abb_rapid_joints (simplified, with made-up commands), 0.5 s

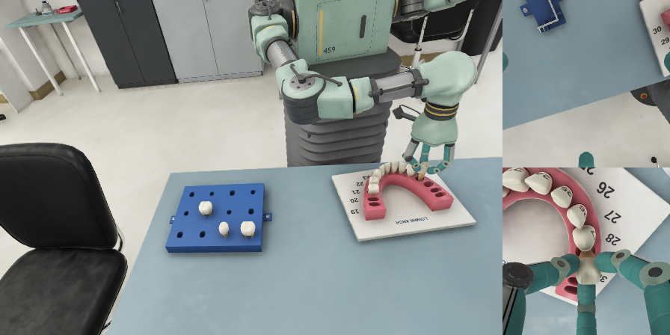R joints 80 0 -81 85 -141 119 132, 466 95 96, 0 3 -100, -2 100 3, 17, tips 0 -15 146, 16 9 146, -15 9 146. L joints 116 39 -107 69 -112 120 -103, 576 325 290, 0 0 -100, 0 -100 0, 142, tips 0 82 147, 71 -41 147, -71 -41 147. Torso joints 296. Base. Camera 987 -313 628, -76 -1 -65, 9 99 -13
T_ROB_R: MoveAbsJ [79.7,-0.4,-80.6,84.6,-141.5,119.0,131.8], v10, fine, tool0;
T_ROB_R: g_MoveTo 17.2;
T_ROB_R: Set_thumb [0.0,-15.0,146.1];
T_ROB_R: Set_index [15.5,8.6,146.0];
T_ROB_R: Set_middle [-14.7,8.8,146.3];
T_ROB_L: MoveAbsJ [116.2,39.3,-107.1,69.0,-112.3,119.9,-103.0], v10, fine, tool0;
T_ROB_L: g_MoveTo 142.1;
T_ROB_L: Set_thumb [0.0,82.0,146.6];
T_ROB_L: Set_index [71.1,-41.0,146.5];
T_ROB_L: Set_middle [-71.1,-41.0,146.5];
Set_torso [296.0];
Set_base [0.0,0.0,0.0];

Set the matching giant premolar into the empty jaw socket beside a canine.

T_ROB_R: MoveAbsJ [76.7,-0.4,-81.8,83.6,-142.9,116.3,132.2], v50, fine, tool0;
T_ROB_R: g_MoveTo 2.7;
T_ROB_R: Set_thumb [0.0,2.1,136.8];
T_ROB_R: Set_index [-6.9,-4.0,131.6];
T_ROB_R: Set_middle [7.7,-4.0,131.8];
T_ROB_L: MoveAbsJ [116.1,39.2,-107.2,68.6,-112.2,119.9,-103.3], v10, fine, tool0;
Set_base [0.1,0.0,0.0];
